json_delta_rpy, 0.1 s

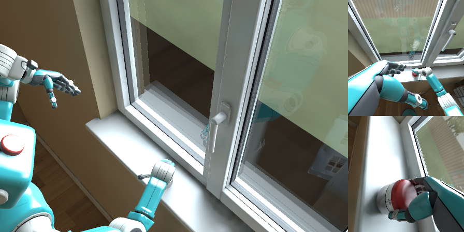R 443 -62 1274, 1 0 -100, 74 68 1, 55, tips 8 0 82, 15 65 82, 3 65 82, -9 61 80, -18 60 71. L 241 44 1709, 5 -74 -67, -92 -30 26, 63, tips 10 8 81, 14 -69 82, 3 -70 83, -8 -70 80, -19 -69 68. Camera 24 -555 2308, 46 48 -75, 73 -69 0

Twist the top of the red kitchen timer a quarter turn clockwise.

{"right": {"position": {"x": -0.1, "y": 0.3, "z": -0.2}, "rotation": {"roll": 0.0, "pitch": 0.0, "yaw": -8.3}, "grip": 0.64}}
